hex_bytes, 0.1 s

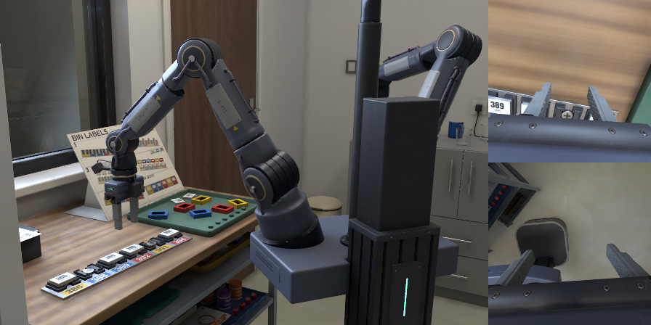R 434 300 1625, 0 100 0, 94 0 34, 110. L -322 459 1302, 0 100 -1, 45 1 89, 55. Base. Camera 523, 0 22 98, 100 0 0

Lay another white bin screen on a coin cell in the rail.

80080080080080080000084494F8018057FA7E3807800800800
